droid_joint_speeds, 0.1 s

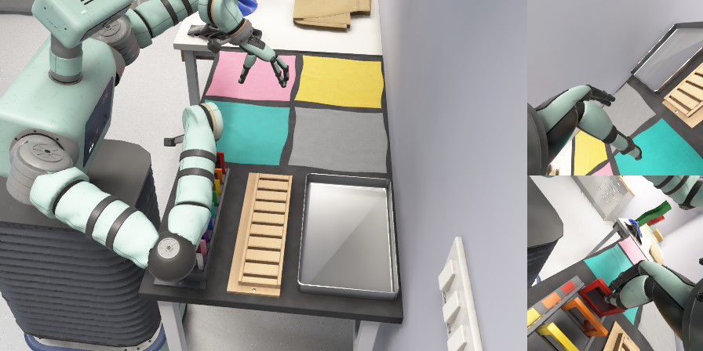R joints 81 43 -50 124 109 -82 20, 383 27 97, 2 4 -100, -11 99 4, 0, tips 13 33 104, 18 46 105, 3 44 105. L joints 109 69 -57 122 117 -116 116, 500 137 233, 0 0 -100, -100 0 0, 81, tips 13 10 103, 18 -89 104, 3 -90 105. Torso joints 138. Base. Camera 628 -935 973, -8 71 -70, 99 11 0

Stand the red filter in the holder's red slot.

[-0.03, -0.01, -0.02, 0.00, -0.04, 0.01, -0.02, 0.99, 0.000, 0.000, 0.000, 0.000, 0.000, 0.000, 0.000, 0.000, 0.000, 0.00, 0.00, 0.00, 0.00, 0.00, 0.00, 0.00, 0.00, 0.000, 0.000, 0.000, 0.000, 0.000, 0.000, 0.000, 0.000, 0.000, 0.000, 0.000, 0.000, 0.00]
